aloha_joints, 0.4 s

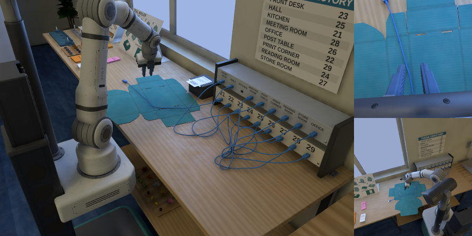R joints -32 11 114 27 41 -64, 449 325 140, 8 40 -91, 98 -21 -1, 25. Torso joints 353. Base. Camera -147 -878 745, 45 71 -55, 84 -54 0
[-0.565, 0.199, 1.990, 0.474, 0.708, -1.119, 0.22, 0.353, 0.000, 0.000, 0.000]

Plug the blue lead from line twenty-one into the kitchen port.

[-0.716, 0.370, 1.834, 0.515, 0.716, -1.208, 0.22, 0.353, 0.000, 0.000, 0.000]
